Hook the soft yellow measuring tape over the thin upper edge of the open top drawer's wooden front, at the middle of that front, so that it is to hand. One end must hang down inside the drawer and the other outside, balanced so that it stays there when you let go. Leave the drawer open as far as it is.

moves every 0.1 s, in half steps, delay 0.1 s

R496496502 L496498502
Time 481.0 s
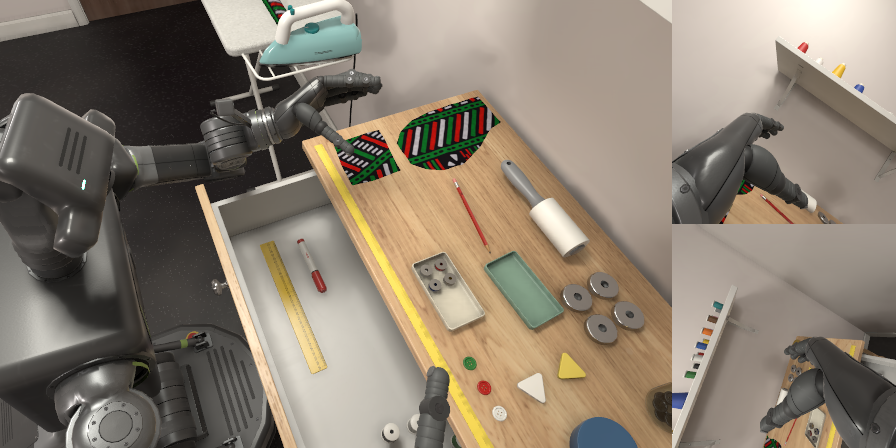C557 R532589263555498583579534449096t515488623i521606624m504606625r487607622l472604602e484651202 L513623381593502464466540415096t515512623i521394624m504394625r487393622l472396602e440696420

Lm500502500
Li498500500m500519499r500511501l500502501
Li496500500m500544485r500542494l502524507
Li495500500m502555462r502563467l506554496
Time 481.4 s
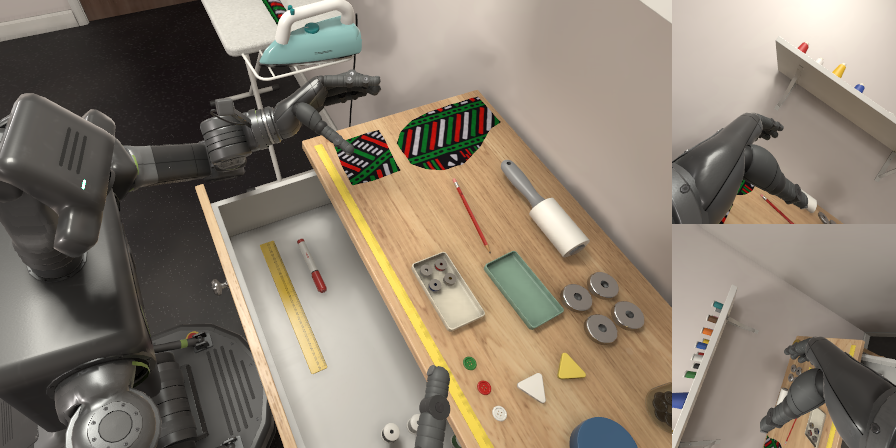C557 R532589264555498583579534449096t515488623i521606624m504606625r487607622l472604602e484651202 L513623382593502464466540415096t515512623i520394624m504407625r487401622l472398603e440696420

Lm502540457r503550448l507561468
Li498500500m502517470l505538455
R496498502 Lm501504487l501511465
Lm500501494l500500486
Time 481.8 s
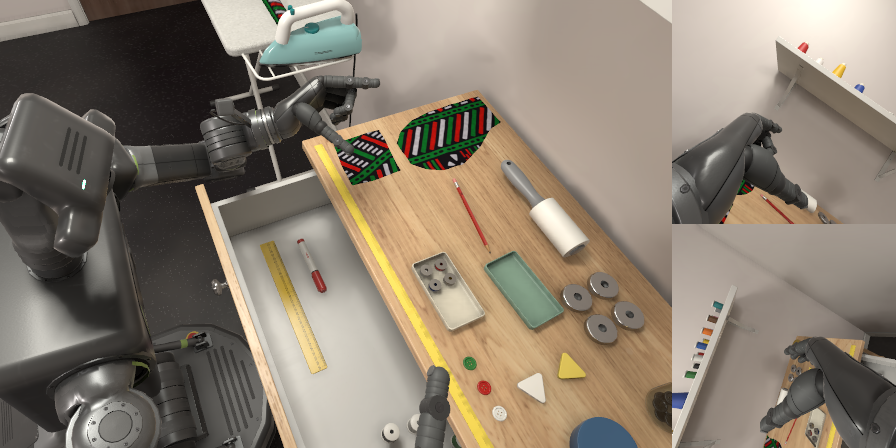C557 R532589264555498583579534449096t515488623i521606624m504606625r487607622l472604602e484651202 L513623382593502464466540415071t515512623i516395624m506456580r490460572l479463570e440696420

Lm500500495r500500498l501500496
Lr500499496l501499497e497486515
Ll500499497e488466541
Lr500500498e483446557
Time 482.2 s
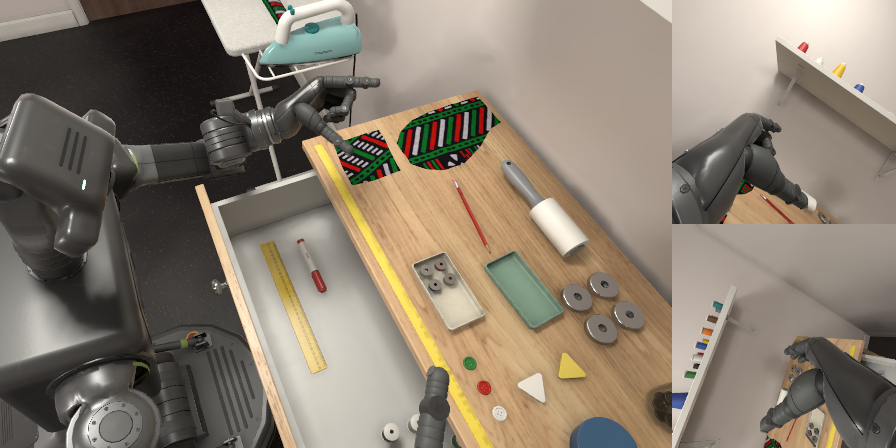C557 R532590264555498583579534449096t515488623i521606624m504606625r487607622l472604602e484651202 L513623381593502464466540415072t515512623i515395624m506456574r490460568l479462561e440695421

Lr500500499e480438559
Le479438553
Le485454535
hold
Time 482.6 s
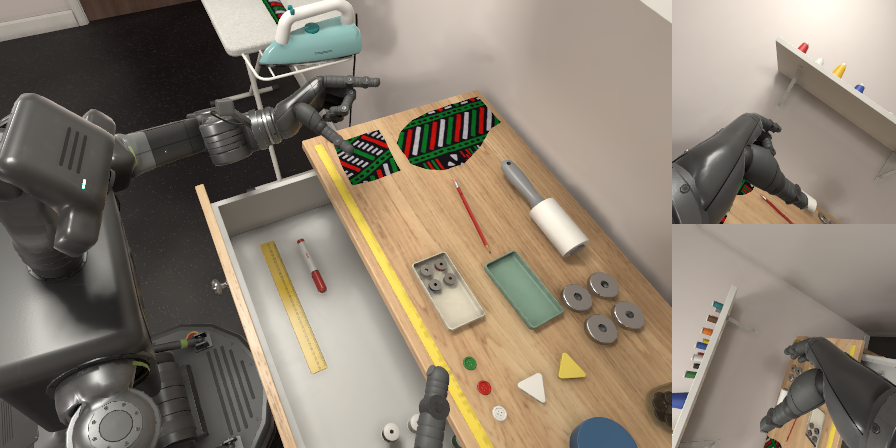C557 R532589264555498583579534449096t515488623i521606624m504606625r487607622l472604602e484651202 L513622381593502464466540415072t515512623i515394624m506456574r490460566l479461560e436684432

hold
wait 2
L500500500501500502500
L508504493505502504500
L520510482512504509500
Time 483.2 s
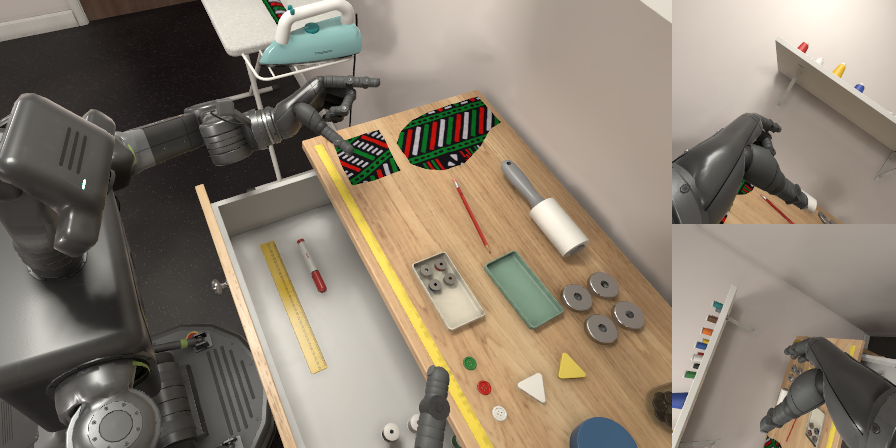C557 R532589264555498583579534449096t515488623i521606624m504606625r487607622l472604602e484651202 L513623381593502464466540415072t515512623i515394624m506456574r490460566l479461560e435681434

L531516469518508515500
L540522456526512522500e531480485
L547528445533516527500e538476482
L550536434540520531500e542470477
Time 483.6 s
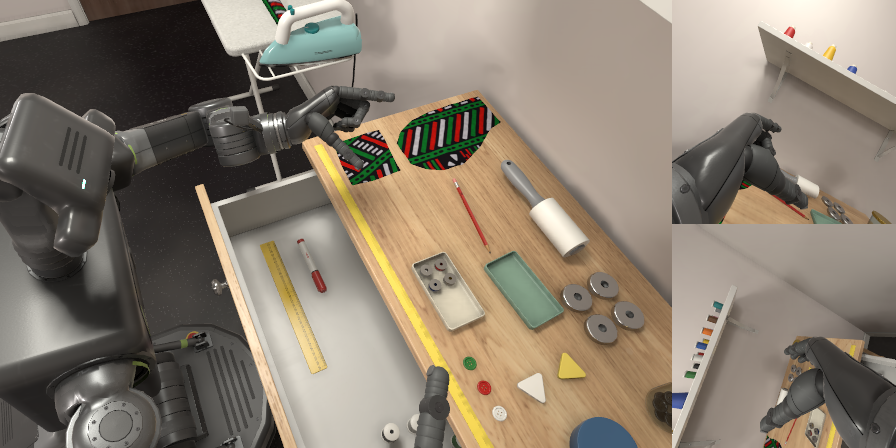C557 R532589264555498583579534449096t515488623i521606624m504606625r487607622l472604602e484651201 L519626375590516460457546422072t515512623i515394624m506456574r490460566l479461560e439679432

L552542424547524531500e546460475
L549544411552528533500e550452470
L547548406558534532500e551446465
L538548399563540532500e553440460
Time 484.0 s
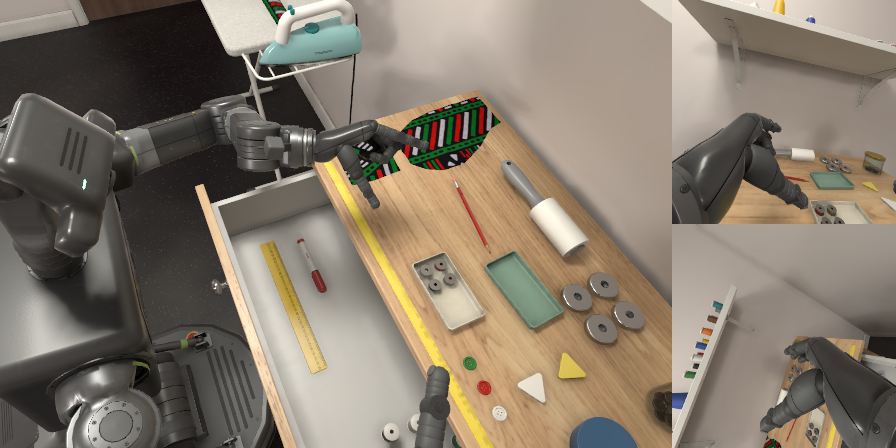C557 R532590264555498583579534449096t515488623i521606624m504606625r487607622l472604602e484651201 L529636360577547457436555446072t515512623i515394624m506456574r490460566l479461560e448672427

L531550399565544531500
L522546399565548528500
L516544405566550525500
L508538411566552521500
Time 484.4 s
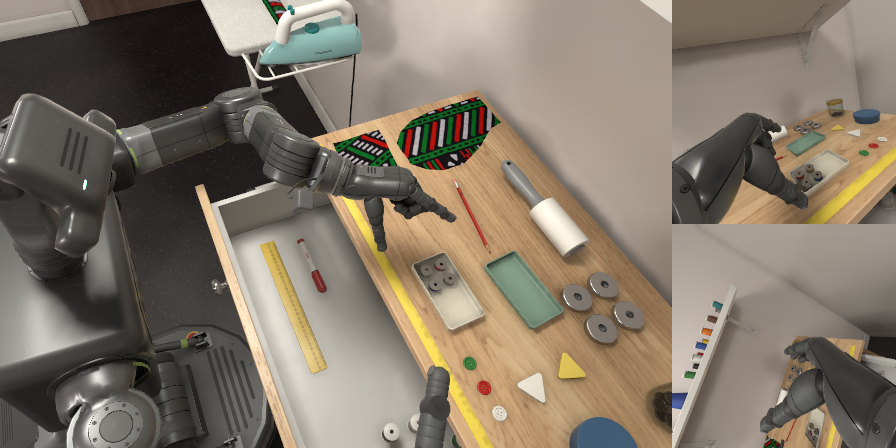C557 R532590264555498583579534449096t515488623i521606624m504606625r487607622l472604602e484651201 L536648340552578466415553492072t515512623i515394624m506456574r490460566l479461560e458659419

L505532417561552516500e534420441
L502524424557554512500e526418440
L500514434551552511500e522420436
L500508441547550506500e516426434
